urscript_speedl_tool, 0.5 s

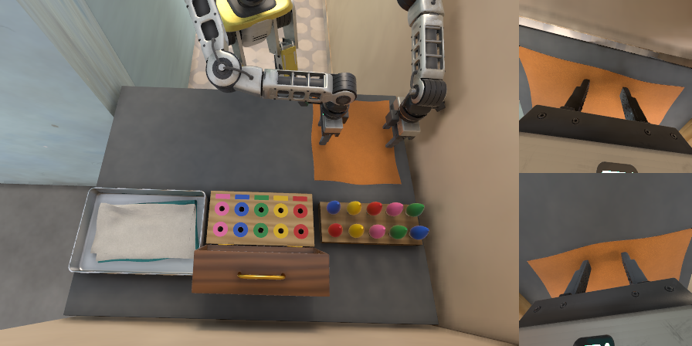R 215 754 438, 0 100 0, 3 0 100, 56. L 422 753 431, 0 100 1, -3 0 -100, 56. Base. Camera 1561, 2 93 37, 100 -2 0

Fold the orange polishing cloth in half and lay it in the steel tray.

speedl(in_tool([0.001, -0.001, 0.026, 0.00, 0.00, 0.00]), a=5) # right
rq_move(125) # right
speedl(in_tool([0.000, -0.001, 0.027, 0.00, 0.00, 0.00]), a=5) # left
rq_move(125) # left
set_base([0.000, 0.000, 0.000])
